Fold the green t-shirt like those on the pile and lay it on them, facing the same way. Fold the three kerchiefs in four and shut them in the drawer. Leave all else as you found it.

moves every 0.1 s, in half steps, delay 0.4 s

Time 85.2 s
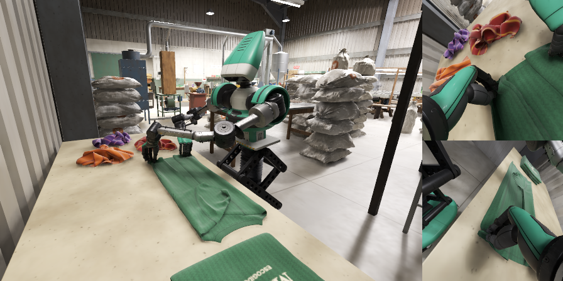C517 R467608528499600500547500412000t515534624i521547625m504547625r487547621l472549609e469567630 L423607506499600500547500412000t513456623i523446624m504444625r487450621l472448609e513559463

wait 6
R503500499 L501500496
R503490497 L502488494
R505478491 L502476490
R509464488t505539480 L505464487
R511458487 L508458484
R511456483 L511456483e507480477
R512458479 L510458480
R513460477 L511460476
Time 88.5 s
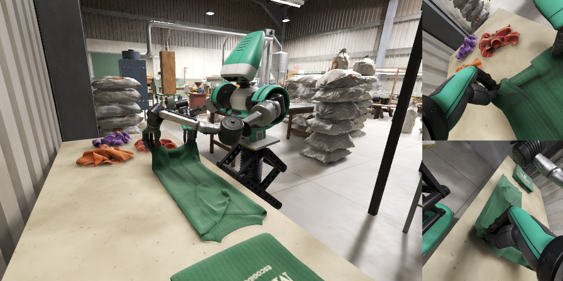C517 R475585515500600500547500412000t515534624i522548625m503548625r487547621l472549609e460568612 L430584492500600499547500412000t513456623i523446624m504444625r487450621l472448609e518552450

R520466465 L518466464
R521464461 L521462463
R522460459 L522460459
R524460460 L522460459e517480477
R524460460 L521460461e519478477
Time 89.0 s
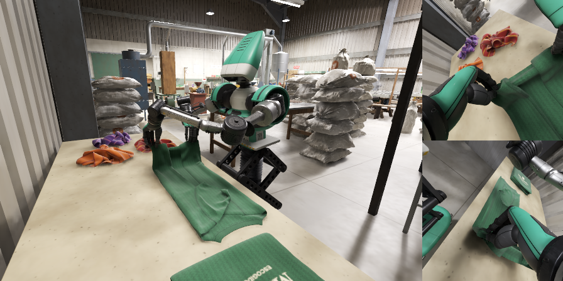C517 R479578508500600500547500412000t515534624i522548625m503548625r487547621l472549609e457567602 L434577485500600500547500412000t513456623i523446624m504444625r487450621l472448609e521550446

R521460461 L522460459
R521460461498500499500 L522460459
R523462462 L521462461
R522464464 L520464465
R518468468 L518468468
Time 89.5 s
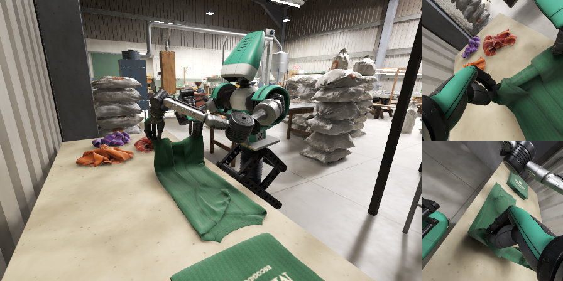C517 R484567497500600500547500412000t515534624i522548625m503548625r487547621l472549609e454562586 L440567474500600499547500412000t513456623i523446624m504444625r487450621l472448609e526545439

R514474475 L514474473
R512480481 L510480480
L505490491
R503496499 L503496499
hold
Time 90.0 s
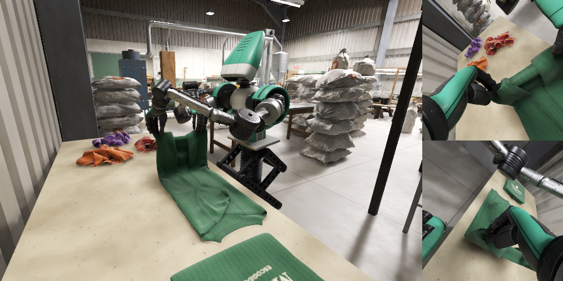C517 R490559488500600500547500412000t515534624i522548625m503548625r487547621l472549609e454556574 L445558464500600500547500412000t513456623i523446624m504444625r487450622l472448609e529541436

hold
hold
hold
R500500500 L500500500
B500501500
B500506500
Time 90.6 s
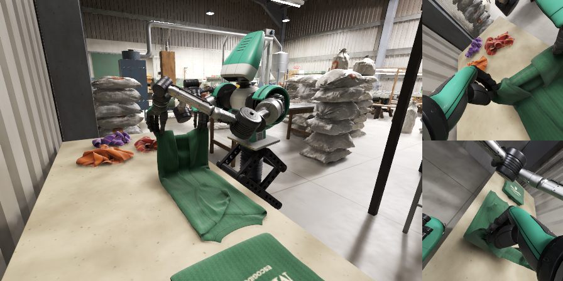C517 R490557486500600500547500412000t515534624i522548625m503548625r487547621l472549609e454556572 L446557463500600499547499412000t513456623i523446625m504444625r487450622l472448609e530541436

B500516500
B500527500
B500537499
B500545499
Rt505539480 B500551499
B500555499
B500557499
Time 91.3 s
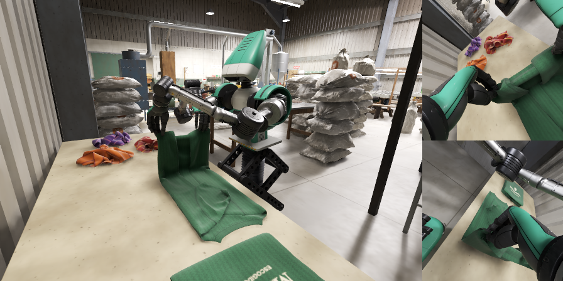C517 R493557482501600499547499412000t515534624i522548625m503548625r487547621l472549609e457556567 L448557458500600499547499412000t513456623i523446625m504444625r487450622l472448609e533541430

B500557499
B500554499
B500549500
B500542500
B500533499
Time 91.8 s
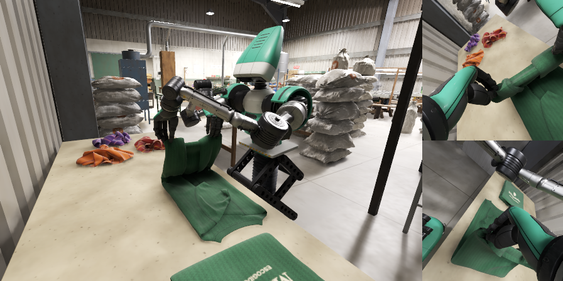C517 R508557454500600500546500411000t515535624i522548625m503548625r487547621l472549609e474556537 L463557430500600499546499411000t513456623i523446625m504444625r487450622l472448609e548541400

B500523499
B500512500
hold
hold
hold
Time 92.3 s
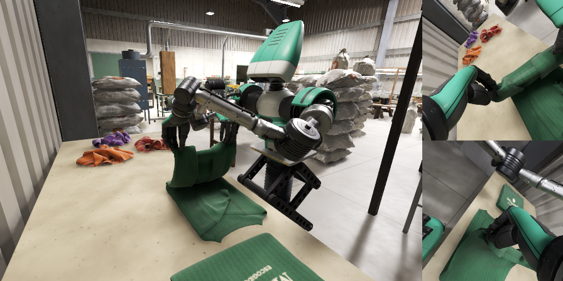C517 R519558433500600500546500411000t515535624i522548625m503548625r487547621l472549609e483556519 L474557410500600500546500411000t513456623i523446625m504444625r487450622l472448609e558541382

hold
hold
hold
hold
hold
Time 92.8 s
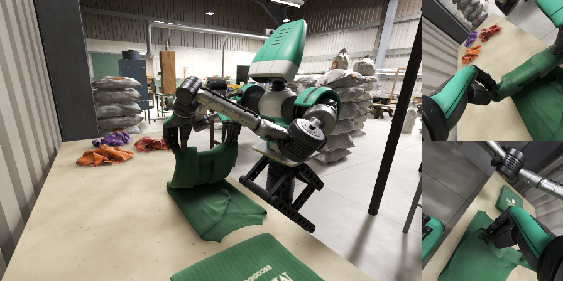C517 R519557432500600500546499411000t515535624i522548625m503548626r487547621l472549609e484556518 L474557409500600499546499411000t513456623i523446625m504444625r487450622l472448609e558541381

hold
hold
hold
hold
R505506493 L505506493
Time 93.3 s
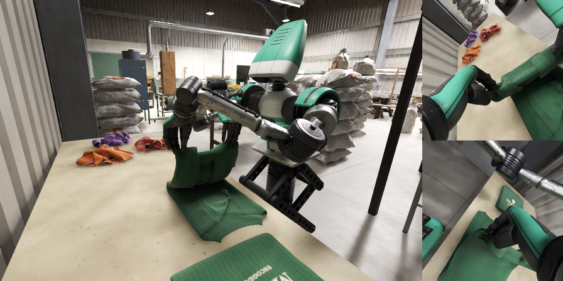C517 R519557432500600500546500411000t515535624i522548625m503548626r487547621l472549609e484556518 L474557409500600499546499411000t513456623i523446625m504444625r487450622l472448609e558541381

R508512484502500501500 L510512485502500501500
R514520475504500501500 L514518473504500501500
R516524470503500503500 L517524468506500502500
R519528467503500503500 L520530465506500502500
R519532467505500504500 L522532465503500503500
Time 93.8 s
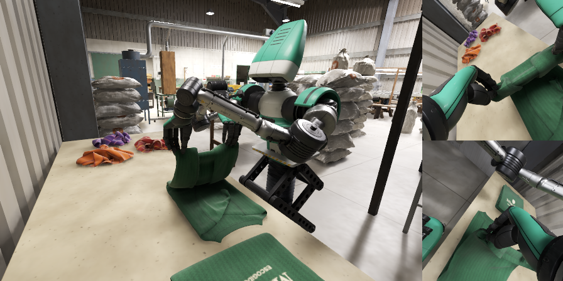C517 R520559431500600500546500411000t515535624i522548625m503548626r487547621l472549609e484556517 L475558408500600500546500411000t513456623i523446625m504444625r487450622l472448609e560542380

R517536466506500502500 L521534463503498503500
R519536467506500502500 L521538463506498502500
R519538467503500503500 L519538467506500502500
R517538468503500503500 L518538468506500502500
R515540472505500504500 L518540470506500502500
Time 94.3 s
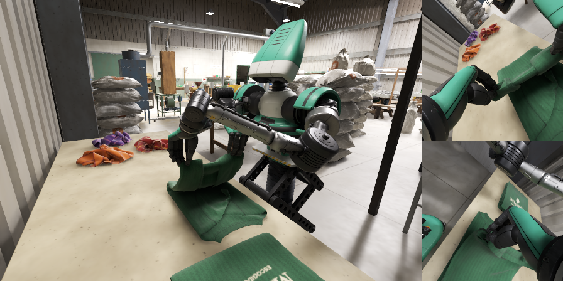C517 R524567422498600505546506412000t515535624i522548625m503548626r487547621l472549609e487556509 L480566398497600504547505412000t513456623i523446625m504444625r487450622l472448609e567547377

R515540472505500504500 L515542472506500502500
R515540472503500503500 L515542472506500502500
R514542473504500501500 L514542473505500504500
R514544475506500502500 L516544476503500503500e521512495
R514544475505500504500e512494481 L516546476504500501500e519510496
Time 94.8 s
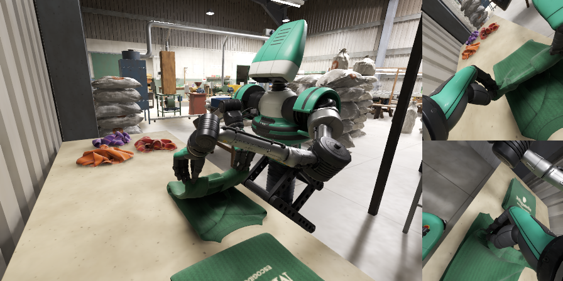C517 R529578413495599510546511412000t515535624i522548625m503548626r487547621l472549609e492558502 L484577390495599510547511412000t513456623i523446625m504444625r487450622l472448609e574553375

R514546475503500503500e505482482 L513546477506500502500
R511546476503500503500e505480482 L512546479505500504500
R510544480504500501500e505482482 L512544481505500504500
R509540482504500501500e506482483 L511540483
R507532488e505486487 L509534488504500501500
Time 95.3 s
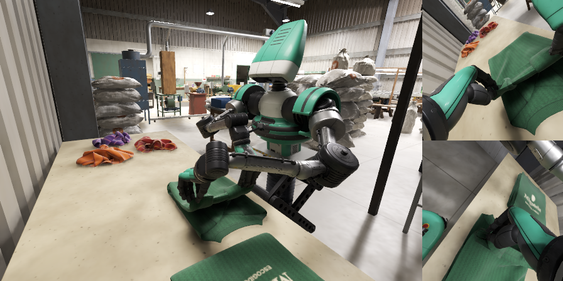C517 R532590406492599515546517413000t515535624i522548625m503548626r487547621l472549609e495557496 L488590383493599515546516413000t513456623i523446624m504444625r487450622l472448609e579557374

R505522491501500503500e504490491 L505524493
R503514497e502496494 L503514497
hold
hold
R500498500
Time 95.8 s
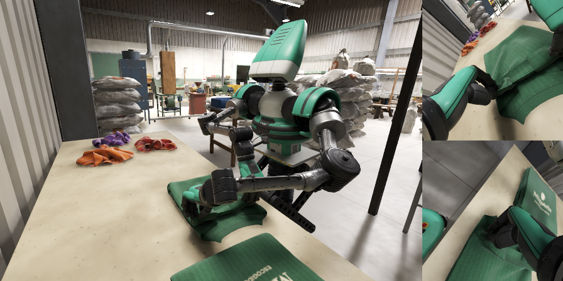C517 R534600402491598518546520414000t515535624i522548625m503548626r487547621l472549609e497553492 L490599379490598518546521414000t513456623i523446624m504444625r487450622l472448609e581560375

hold
R500500500
R499504502496500499500 L499502502496500499500
R499506504493500495500e488500515 L499506504493500495500
R499508504491500495500e485496518 L499508504491500495500
R499508504489500494500e485498518 L499510504489500496500
R499510504489500494500m502488493 L500510504489500496500
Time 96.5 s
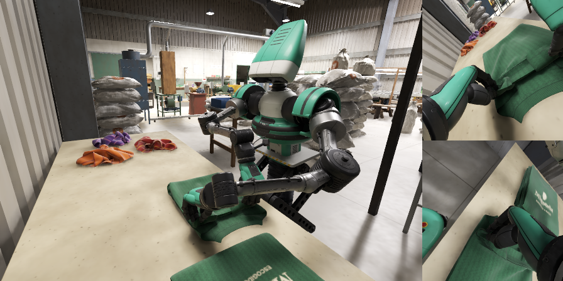C517 R535601402490598518546520414000t515535624i522548625m503548626r487547621l472549609e497553492 L490600379490598518546520413000t513456623i523446624m504444625r487450622l472448609e581560375

R499510502491500495500 L501508503491500495500
R499506502494500498500
L499502502
hold
hold
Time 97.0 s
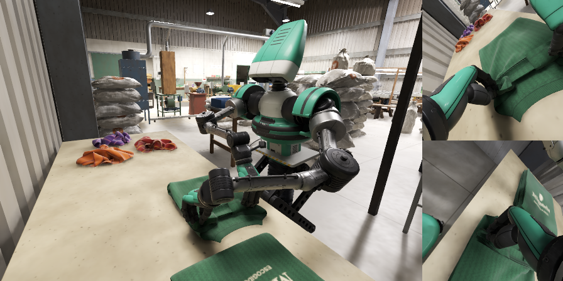C517 R534604402495599509547510412000t515535624i522548625m503548626r487547621l472549609e493554497 L490603380495599509547510412000t513456623i523446624m504444625r487450622l472448609e580560375

Rt504538481i497479489m502489494 L500500500m500512494l500499500
Rt503525490i498492496m501500498r499509502l497508502 Lt505482490i498506496m500503497r500492501l498492502
Rt500498499i500517502m500518500r498521502l497520503 Lt502510500i499486501m500487500r500481502l498478502
Rt500476501i500533502m500530502r500533500l500533500 Lt502531502i499475501m501474500r500470501l499474501
Rt500470501i500531499m501531499r500524499 Lt502537502i499475501m501476500r501478499l502476498
Rt500474500m501519499r502512499l503516498 Li499482500m500484500l503487498
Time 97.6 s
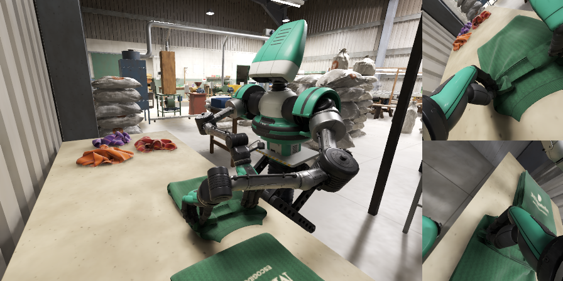C517 R534604402496600507547509412000t515535624i521548625m504548626r487547622l472549609e493554498 L490603380496600508547509412000t513456623i522446625m503444625r487449622l472448609e580560375

Rt500487499i500507498r501507499l502507499 Lt500510500i500493500r500494499l502493499
Rt500497500l501503499 Lm500498500
Rt500502500 Lr500497500
Lt500499500
hold
